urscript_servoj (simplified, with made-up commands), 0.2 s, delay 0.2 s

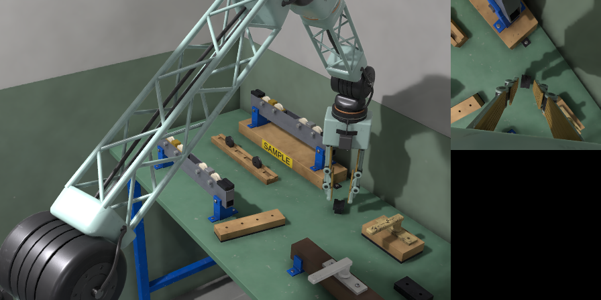R joints -5 55 85 0 40 -24, 922 81 64, 0 -1 -100, 49 -87 1, 44. Torso joints 195. Base. Camera -284 -630 991, 62 60 -50, 69 -72 0
servoj([-0.0930, 0.9675, 1.4814, -0.0083, 0.6911, -0.4119])
rq_move(191)
set_torso([0.195])
set_base([0.000, 0.000, 0.0000])

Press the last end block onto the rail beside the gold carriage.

servoj([-0.0927, 0.9934, 1.4828, -0.0082, 0.6636, -0.4033])
set_base([0.000, 0.000, 0.0001])
